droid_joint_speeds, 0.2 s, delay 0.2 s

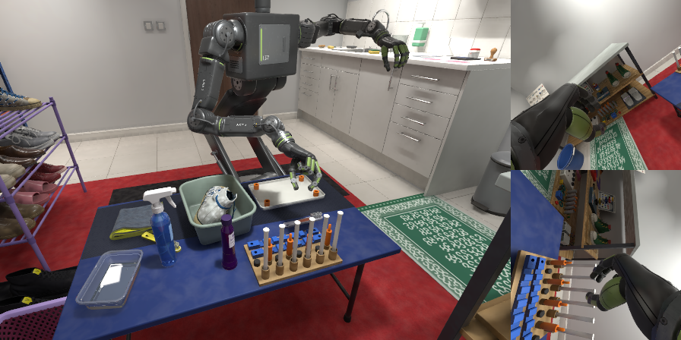R joints 6 25 -24 103 -12 -47 -9, 529 -247 214, 50 -49 -72, 79 60 14, 28, tips 15 26 124, 24 68 125, 6 68 125, -10 40 66, -21 39 60. L joints 73 113 -75 121 119 -29 -28, 394 412 499, 36 -14 -92, -85 35 -39, 30, tips 15 -24 124, 21 -69 126, 4 -70 125, -13 -71 121, -27 -72 110. Torso joints 308. Base. Camera 980 -777 631, -70 54 -47, 61 79 0

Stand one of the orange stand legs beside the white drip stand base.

[0.41, -0.46, -0.41, -1.30, -1.44, 0.32, 0.99, 0.70, 0.000, 0.000, 0.000, 0.000, 0.000, 0.000, 0.000, 0.000, 0.000, 0.000, 0.000, 0.000, 0.000, 0.000, 0.000, 0.00, 0.00, 0.02, 0.01, -0.01, -0.01, 0.02, 0.68, 0.000, 0.000, 0.000, 0.000, 0.000, 0.000, 0.000, 0.000, 0.000, 0.000, 0.000, 0.000, 0.000, 0.000, 0.000, -0.004, 0.000, 0.000, 0.00]
